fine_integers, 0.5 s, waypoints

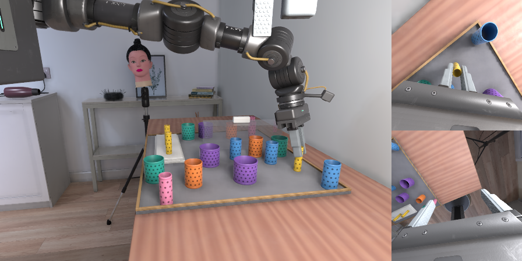R 574 -137 1134, 0 0 -100, 0 -100 0, 110. L 755 248 865, 21 -16 -97, -61 -79 0, 19. Camera 517 -375 1094, -6 96 -27, 100 6 -1
57383,-13656,113418,31414,3,-7,11000,75506,24836,86482,28691,-9784,3810,1881

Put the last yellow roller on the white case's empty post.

57382,-13639,113421,31412,-12,-7,11000,70134,28108,94782,28691,-9776,3815,1580
